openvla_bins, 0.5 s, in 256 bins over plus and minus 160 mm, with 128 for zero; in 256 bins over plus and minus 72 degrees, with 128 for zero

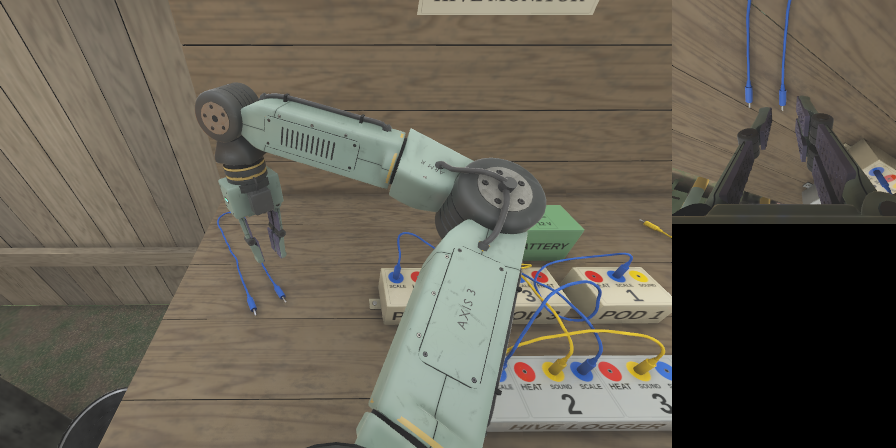R -127 46 549, 9 83 55, 82 -37 43, 26. Base. Head 0 40. Camera 501, 0 -76 -64

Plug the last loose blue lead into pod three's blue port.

128 143 138 126 128 128 56 128 128 128 128 128
